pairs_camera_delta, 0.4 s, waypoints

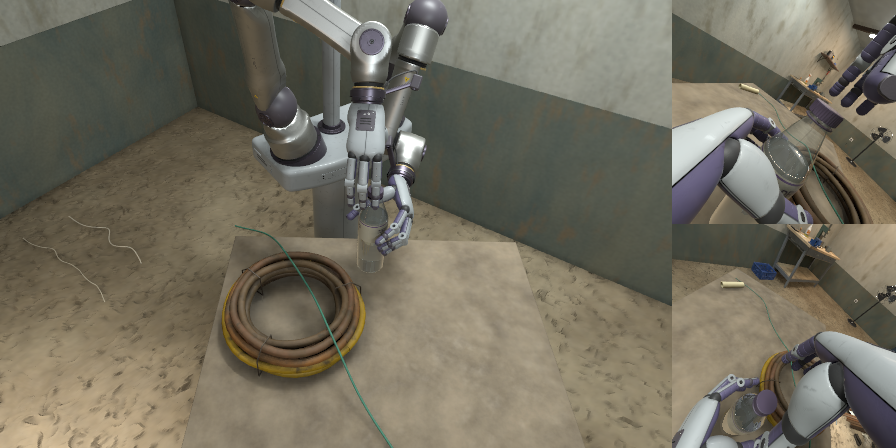R 72 -87 929, 5 67 74, -16 74 -66, 106, tips 17 -12 136, 28 115 137, 5 116 138, -18 116 134. L 67 10 1013, -78 61 -15, -56 -57 60, 90, tips 16 2 137, 27 -104 138, 6 -105 138, -17 -105 134. Camera 842, 0 -72 -70

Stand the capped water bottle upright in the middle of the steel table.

R: position x=-29 y=+26 z=-7 rotation rx=+10.9 ry=+6.6 rz=-24.9 thumb thumb_x=+0 thumb_y=+0 thumb_z=+1 index index_x=+0 index_y=+0 index_z=+0 middle middle_x=+0 middle_y=+0 middle_z=+0 ring ring_x=+0 ring_y=+0 ring_z=+0 | L: position x=+61 y=-39 z=+6 rotation rx=-1.2 ry=+2.8 rz=-0.8 grip=+1 thumb thumb_x=+0 thumb_y=+0 thumb_z=+0 index index_x=+0 index_y=+0 index_z=-1 middle middle_x=+0 middle_y=+0 middle_z=+0 ring ring_x=+0 ring_y=-1 ring_z=+0
